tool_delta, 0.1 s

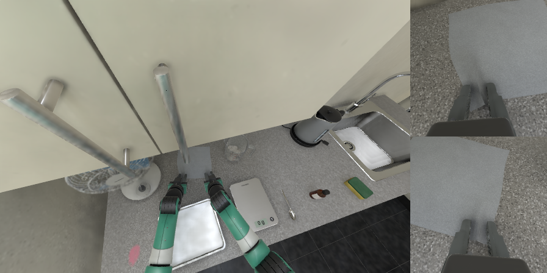R 19 745 225, -16 75 65, 97 0 24, 21. L -123 745 215, 2 75 67, 100 0 -4, 21. Base. Camera 761, 0 85 53, 100 0 0

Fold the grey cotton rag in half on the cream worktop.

R494493501500499500490 L493508502500498500490 B500500500
